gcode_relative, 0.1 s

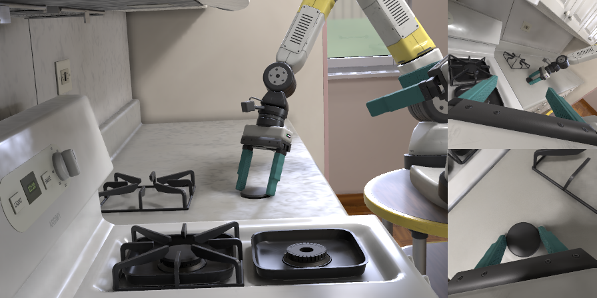R 547 3 931, 27 35 -90, 80 -61 0, 73. L 334 383 1182, 67 -66 -35, -61 -75 24, 110. Camera 593 1373 1307, 2 -98 -20, -100 -1 -5

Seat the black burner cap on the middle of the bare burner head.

T1 G91 G1 X-0.2 Y1.1 Z6.4 A0.0 B0.0 C0.0 S63.0
T2 G91 G1 X-2.3 Y5.0 Z0.1
